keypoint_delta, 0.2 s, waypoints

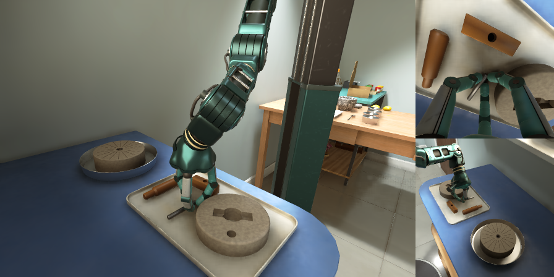R -23 327 438, 0 100 0, 73 0 -68, 13, tips 0 -14 153, 13 8 153, -13 8 153. Base. Camera 347, 1 36 93, 100 -3 0

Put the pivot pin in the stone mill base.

R500501501504500496496500502t500498500i500500499m505497500 B499500500
